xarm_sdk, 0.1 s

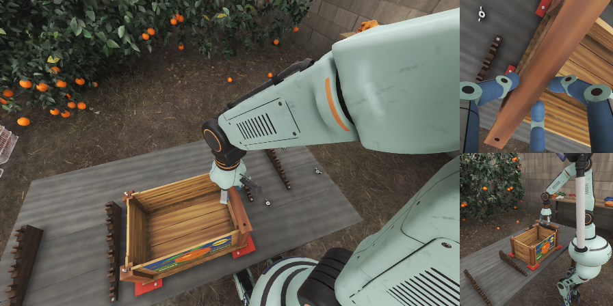R 282 111 222, 0 -1 -100, 0 100 -1, 36, tips 0 -31 147, 20 13 145, -19 13 145. Base. Head -18 52. Camera 44 186 721, 59 -20 -79, -32 -95 0
arm.set_servo_cartesian([282.3, 111.1, 221.9, -179.6, 0.0, -180.0])
arm.set_gripper_position(214)
arm.move_thumb(0.0, -30.9, 146.9)
arm.move_index(19.5, 13.3, 145.3)
arm.move_middle(-18.9, 13.3, 145.0)
base.move(0.0, 0.0, 0.0)
head.move(-18.5, 51.9)

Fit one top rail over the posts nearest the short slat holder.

arm.set_servo_cartesian([282.4, 111.4, 211.9, -179.9, 0.3, -179.8])
arm.set_gripper_position(126)
arm.move_thumb(0.0, -24.7, 144.2)
arm.move_index(16.9, 9.8, 144.0)
arm.move_middle(-16.2, 9.6, 143.6)
base.move(-0.1, 0.2, 0.0)
head.move(-18.4, 51.9)
